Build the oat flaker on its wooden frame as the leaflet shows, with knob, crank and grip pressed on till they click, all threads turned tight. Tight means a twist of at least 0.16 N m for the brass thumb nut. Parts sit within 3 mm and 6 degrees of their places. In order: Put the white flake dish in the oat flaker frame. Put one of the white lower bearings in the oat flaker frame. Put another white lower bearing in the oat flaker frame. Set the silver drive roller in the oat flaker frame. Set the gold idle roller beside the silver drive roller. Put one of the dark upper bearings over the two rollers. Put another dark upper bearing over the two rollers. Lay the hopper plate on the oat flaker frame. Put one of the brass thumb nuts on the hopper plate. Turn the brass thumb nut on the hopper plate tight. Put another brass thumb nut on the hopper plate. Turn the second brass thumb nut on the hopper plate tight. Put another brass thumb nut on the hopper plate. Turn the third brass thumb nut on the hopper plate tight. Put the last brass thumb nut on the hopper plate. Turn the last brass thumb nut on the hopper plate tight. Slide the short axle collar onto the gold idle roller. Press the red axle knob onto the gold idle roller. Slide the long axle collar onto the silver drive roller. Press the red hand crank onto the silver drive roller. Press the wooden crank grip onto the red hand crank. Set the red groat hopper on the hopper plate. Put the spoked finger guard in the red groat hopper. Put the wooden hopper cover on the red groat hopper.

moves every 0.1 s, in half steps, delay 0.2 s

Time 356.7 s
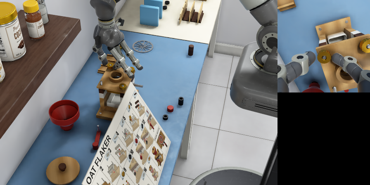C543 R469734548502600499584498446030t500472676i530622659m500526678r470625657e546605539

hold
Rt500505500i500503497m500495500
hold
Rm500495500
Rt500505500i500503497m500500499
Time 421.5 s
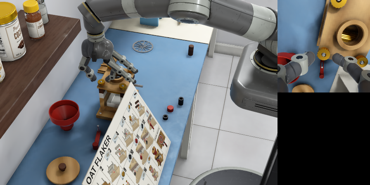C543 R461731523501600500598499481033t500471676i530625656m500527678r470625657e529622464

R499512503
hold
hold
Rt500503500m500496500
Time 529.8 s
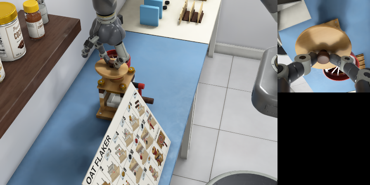C543 R475700516510599509438499578019t500477675i530600675m500519677r470595677e558597486

R498516570506552487500
R499512546505536490500
R500506522504518495500
hold
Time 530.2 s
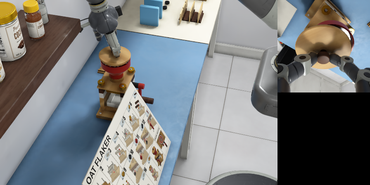C543 R475702531523597506472501596019t500477675i530600675m500519677r470595677e546609492

hold
hold
R499512503
R499522503502500499500
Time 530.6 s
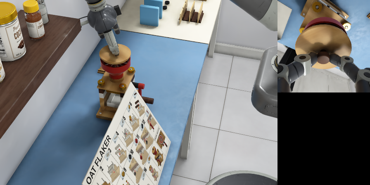C543 R475703532525597506477500597019t500477675i530600675m500519677r470595677e546610492

R501522502
R501516502
R503508501
hold
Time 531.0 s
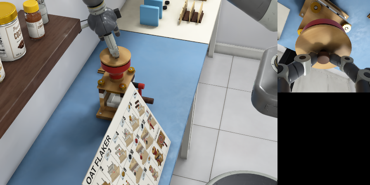C543 R475707532525596507477499597019t500477675i530600675m500519677r470595677e545611492

hold
R499500498
R500504500
hold
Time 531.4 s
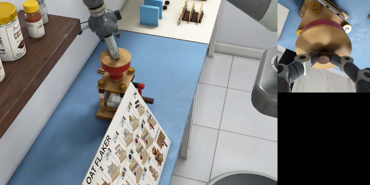C543 R475708532525597507477499597019t500477675i530600675m500519677r470595677e545611492

hold
Rt500509497m500486495
Rt500503499m500495499
Rt500499500m500501500
Rt500498500m500502500
Rt500497500m500503500
Rt500496500m500504500
Rt500492500i500512493m500508500r500515492
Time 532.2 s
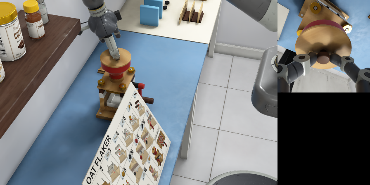C543 R475708532525597507477499597023t500475675i530600675m500522678r470595677e545611492

Rt500490500i500515491r500522487
Rt500491501i500513491r500522486
Rt500493501i500509493r500514490
Ri500508493r500509492
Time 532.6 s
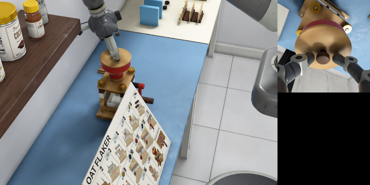C543 R475708532525597507477499597038t500467675i530611668m500529678r470611668e545611492

Ri500510492r500506495
hold
Rt500499501r500502498
Rt500500501i500501499
